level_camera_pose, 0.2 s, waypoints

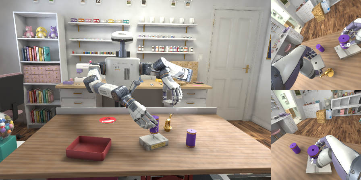R 94 315 761, 74 67 12, 17 -1 -99, 37, tips 15 19 124, 21 71 126, 4 71 126, -13 64 121, -28 66 109. L 195 250 889, 0 100 1, -56 0 83, 51, tips 15 -13 124, 21 -79 125, 4 -79 126, -12 -80 122, -28 -74 109. Base. Camera 439, 0 21 98, 100 -2 0
R524579440574567512517499401037t500500500i500500500m500500500r500500500l500500500 L549562472500600501444500583051t500500500i500500500m500500500r500500500l500500500 B500500500

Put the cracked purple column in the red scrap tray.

R524568441574567512517500401023t501517497i500491498m501493498r500498500 L549562472500600500444500583036t501479497i500512499m500507499r500502500
